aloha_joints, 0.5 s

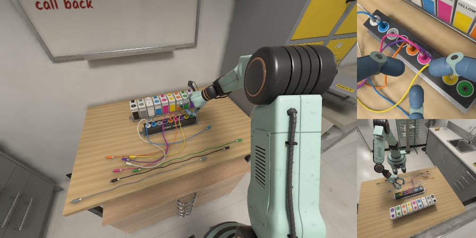R joints 19 27 96 63 52 24, 594 -28 167, 45 56 -70, 23 -83 -51, 30, tips 0 -23 133, 20 12 133, -20 11 132. Torso joints 291. Base. Camera 49 184 647, 68 -23 -70, -32 -95 0
[0.335, 0.466, 1.676, 1.093, 0.912, 0.424, 0.21, 0.000, -0.023, 0.133, 0.020, 0.012, 0.133, -0.020, 0.011, 0.132, 0.291, 0.000, 0.000, 0.000]

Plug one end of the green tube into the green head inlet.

[0.478, 0.331, 1.761, 0.703, 0.883, 0.380, 0.21, 0.000, -0.023, 0.133, 0.020, 0.012, 0.133, -0.020, 0.011, 0.132, 0.291, 0.000, 0.000, 0.000]
